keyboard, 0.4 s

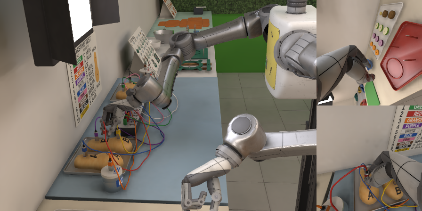R -225 655 1235, -35 82 -46, -80 0 60, 1, tips 17 39 134, 18 63 135, 7 48 68, -11 47 60. L 69 599 679, -8 75 -66, 99 0 -13, 12, tips 15 -30 134, 16 -71 135, 7 -47 80, -11 -44 72. Base. Camera 801, -2 41 91, 100 5 0

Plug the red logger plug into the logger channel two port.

R> d1 r1 w2 x1 L> w1
